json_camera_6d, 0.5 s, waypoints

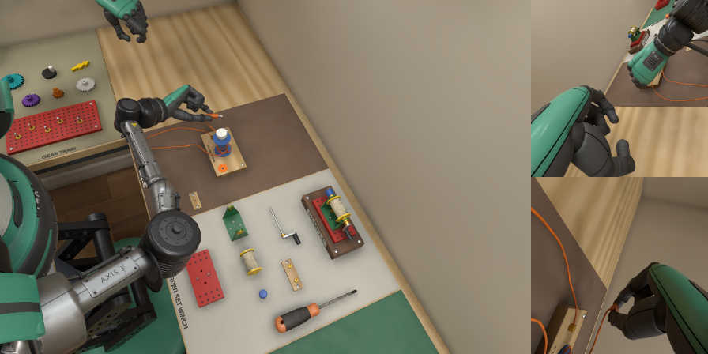R -157 -168 908, 83 27 48, 0 -87 50, 0, tips 16 39 124, 16 59 125, 7 45 63, -10 43 56, -22 42 51. L -343 -355 887, 17 59 79, -88 -28 40, 14, tips 18 -27 106, 17 -67 107, 6 -44 74, -10 -40 66, -22 -40 59. Base. Camera 785, 6 -49 -87
{"right": {"position": [-0.157, -0.168, 0.908], "rotation": [-0.555, 0.413, 0.722, -0.002, -0.869, 0.495], "gripper": 0.000, "thumb": [0.016, 0.039, 0.124], "index": [0.016, 0.059, 0.125], "middle": [0.007, 0.045, 0.063], "ring": [-0.010, 0.043, 0.056], "little": [-0.022, 0.042, 0.051]}, "left": {"position": [-0.343, -0.355, 0.887], "rotation": [-0.452, 0.755, -0.475, -0.876, -0.276, 0.395], "gripper": 0.014, "thumb": [0.018, -0.027, 0.106], "index": [0.017, -0.067, 0.107], "middle": [0.006, -0.044, 0.074], "ring": [-0.010, -0.040, 0.066], "little": [-0.022, -0.040, 0.059]}, "base": [0.000, 0.000, 0.000]}

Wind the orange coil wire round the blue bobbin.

{"right": {"position": [-0.191, -0.073, 0.847], "rotation": [-0.467, 0.447, 0.763, -0.001, -0.863, 0.505], "gripper": 0.000, "thumb": [0.018, 0.065, 0.113], "index": [0.021, 0.032, 0.112], "middle": [0.007, 0.045, 0.063], "ring": [-0.010, 0.043, 0.055], "little": [-0.021, 0.041, 0.051]}, "left": {"position": [-0.342, -0.355, 0.887], "rotation": [-0.452, 0.755, -0.475, -0.876, -0.276, 0.395], "gripper": 0.014, "thumb": [0.017, -0.027, 0.107], "index": [0.017, -0.067, 0.107], "middle": [0.006, -0.044, 0.074], "ring": [-0.010, -0.040, 0.066], "little": [-0.021, -0.040, 0.059]}, "base": [0.000, 0.000, 0.000]}
